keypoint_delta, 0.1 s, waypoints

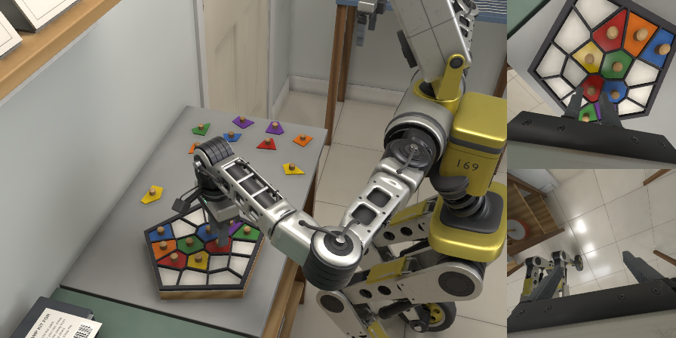R 347 749 1540, 0 100 0, 44 0 90, 110. L -73 833 779, 1 100 -1, -48 2 88, 30. Base. Camera 901, 0 64 77, 100 0 0

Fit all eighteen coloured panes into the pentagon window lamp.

R500500500 L508486514502499508495501495 B499500500
